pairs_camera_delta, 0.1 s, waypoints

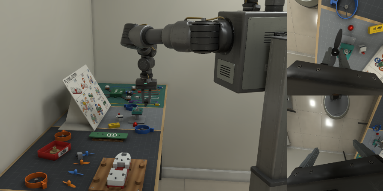R 489 -276 1474, 0 96 28, -96 7 -26, 110. L 15 30 1686, 0 95 32, -100 -3 9, 22. Camera 619, 0 -96 -28

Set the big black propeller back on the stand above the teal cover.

R: position x=-1 y=+0 z=+0 | L: position x=-23 y=-3 z=+10 rotation rx=-2.5 ry=+0.0 rz=+0.4 grip=-21
